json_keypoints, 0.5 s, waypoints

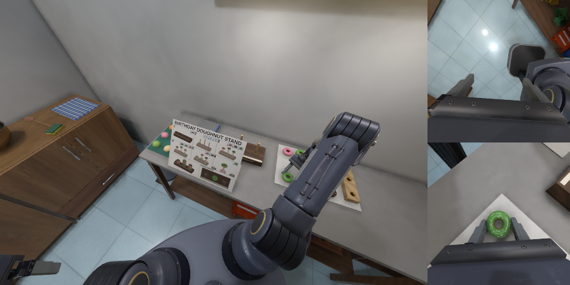R 292 -506 829, -10 49 -87, 98 21 0, 53. L 141 400 1086, 0 0 -100, 0 -100 0, 110. Base. Camera 46 -21 1530, 63 -17 -75, -26 -96 0
{"right": {"points": [304.2, -564.6, 932.9, 255.8, -513.9, 828.8, 327.5, -498.2, 829.1]}, "left": {"points": [141.2, 400.1, 1206.3, 141.0, 335.3, 1086.2, 141.0, 465.3, 1086.4]}, "base": [0.0, 0.0, 0.000]}

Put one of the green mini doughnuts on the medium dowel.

{"right": {"points": [320.1, -554.6, 1025.5, 275.9, -500.5, 921.5, 347.4, -490.0, 921.6]}, "base": [0.0, 0.1, 0.000]}
